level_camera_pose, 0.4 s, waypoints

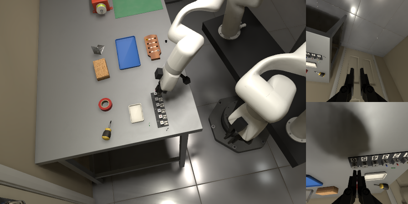R -49 974 562, -41 91 -8, 9 -5 -99, 2. L 207 858 289, -36 91 -22, 52 0 -85, 13. Camera 1042, -7 89 45, 100 8 0
R488743391459591492509495401002 L552715322464591478552500415013

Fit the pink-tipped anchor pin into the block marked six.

R488746392445583491515499401000 L552714322
